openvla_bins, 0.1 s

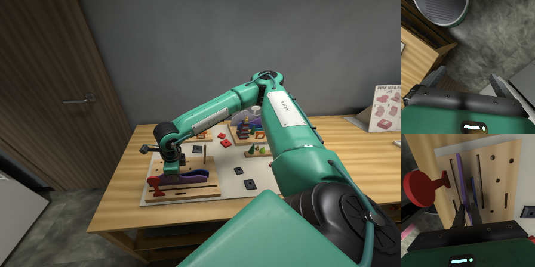R -99 169 535, 0 77 63, -9 -63 77, 16. L -514 227 211, 0 77 63, -82 36 -44, 110. Base. Head -34 39. Camera 565, 0 -78 -63

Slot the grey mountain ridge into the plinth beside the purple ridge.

128 122 123 128 128 128 36 128 128 128 128 128 128 255 128 128 128 128 128
